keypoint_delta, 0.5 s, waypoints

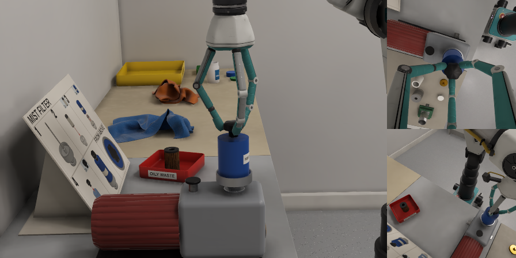R 59 314 1032, 0 100 0, 97 0 -26, 30, tips 0 -18 199, 20 12 199, -19 12 199. Camera 577, -1 30 96, 100 3 0

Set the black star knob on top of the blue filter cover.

R503501501542500523457500480t500511497i477490492m523491492
